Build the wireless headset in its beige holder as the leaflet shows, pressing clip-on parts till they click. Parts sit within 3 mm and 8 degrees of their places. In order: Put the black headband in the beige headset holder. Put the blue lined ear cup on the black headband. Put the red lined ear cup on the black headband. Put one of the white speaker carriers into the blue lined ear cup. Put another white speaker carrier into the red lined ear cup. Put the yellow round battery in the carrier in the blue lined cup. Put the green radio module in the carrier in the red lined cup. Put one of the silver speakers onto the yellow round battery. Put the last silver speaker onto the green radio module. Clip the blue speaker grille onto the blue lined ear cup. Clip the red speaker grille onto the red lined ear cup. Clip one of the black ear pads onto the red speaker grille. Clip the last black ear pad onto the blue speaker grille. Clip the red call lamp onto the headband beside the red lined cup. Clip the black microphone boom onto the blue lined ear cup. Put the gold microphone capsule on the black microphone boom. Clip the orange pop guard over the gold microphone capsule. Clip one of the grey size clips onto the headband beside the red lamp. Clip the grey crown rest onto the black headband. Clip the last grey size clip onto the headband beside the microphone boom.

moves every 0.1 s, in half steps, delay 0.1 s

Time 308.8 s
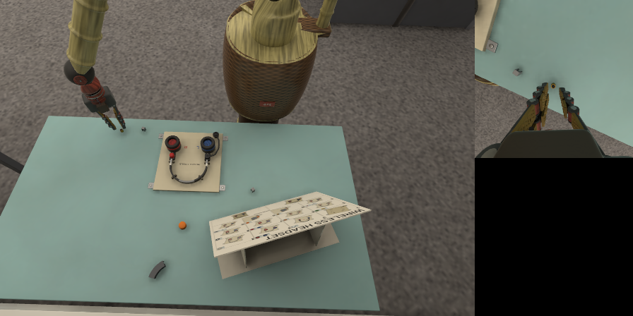C562 R385708400501600500412501452024e447556423

R508524490
R509530492
R506524497
R504512501
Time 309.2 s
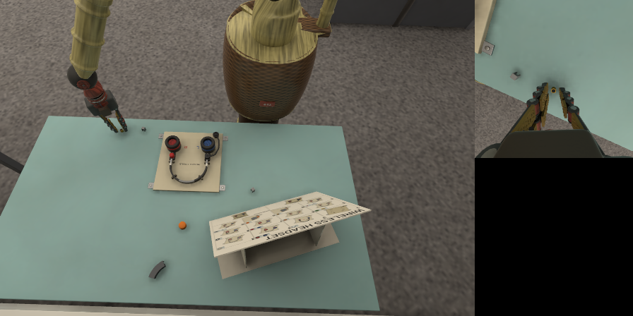C562 R386712399501600500412501452024e446560422

hold
hold
R502496502500498500476
hold
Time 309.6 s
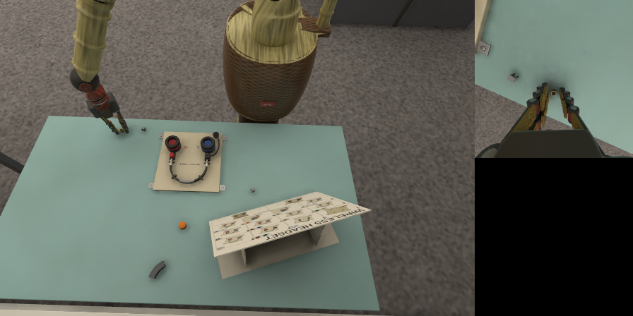C562 R386714399501600500412501452024e446561422

hold
hold
hold
hold
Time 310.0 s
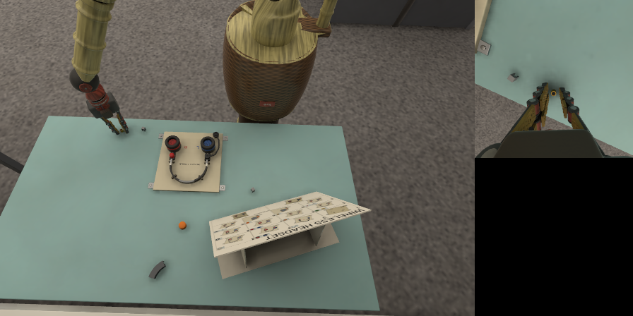C562 R386715399501600500413501452022e446561422

hold
hold
hold
hold
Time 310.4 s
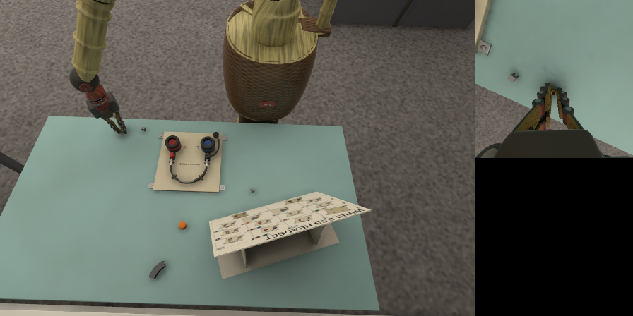C562 R386715399501600500413501452009e446561422

R502492502
R502472502
R502448502
R502426502
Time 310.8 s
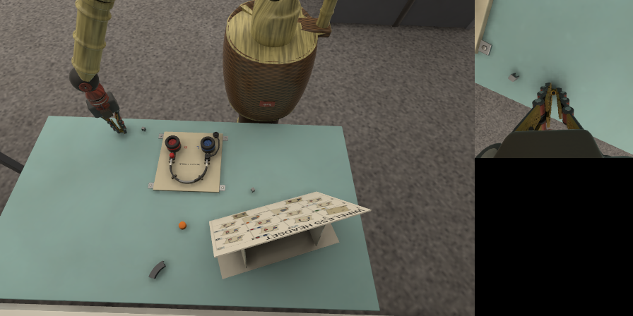C562 R386713399501600500412501452009e446560422

R509420502
R526426499
R552442497
R582464493
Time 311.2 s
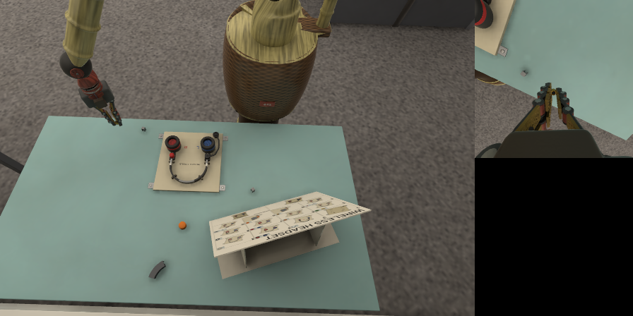C562 R388698399500600500412500452009e451548423

R602478491
R612490490
R612494490
R612498490
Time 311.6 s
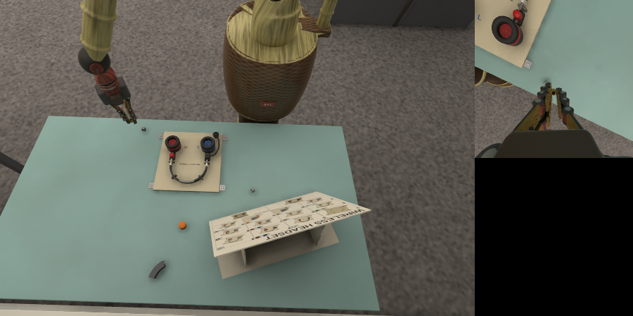C562 R407693397500600500412500452009e461537421

R612498492
R614498491
R614498491
R614498491
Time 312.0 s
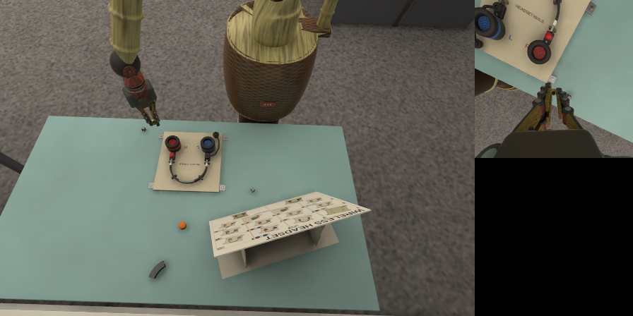C562 R430693395500600500412500452009e471530418

R612498490
R612498490
R614498491
R612496490
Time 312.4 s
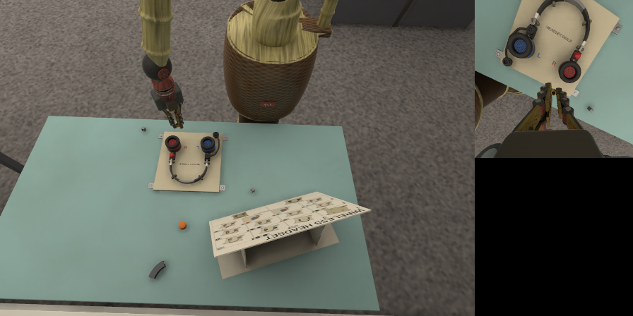C562 R453694392500600501412500452009e481526414

R614498489
R612500490
R608504490
R588512492
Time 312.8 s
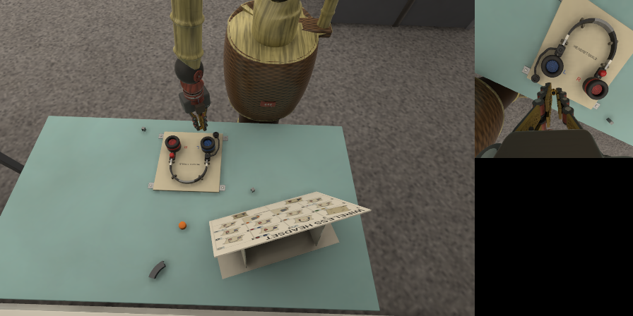C562 R476694390500600501412500452009e493523408

R562520495
R532518498
R510508500
R500502500
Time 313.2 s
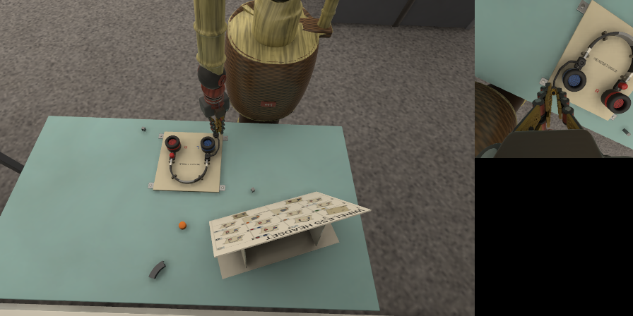C562 R489697389500600501412501452009e499525403

hold
hold
hold
R491506518500498502500
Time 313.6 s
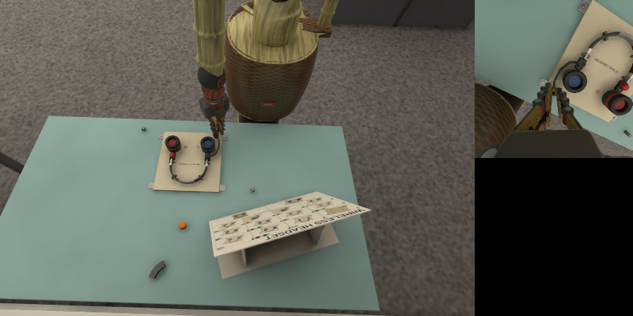C562 R489698389501600501412501452009e499525403

R484518533
R485532531
R493538516
R498528502
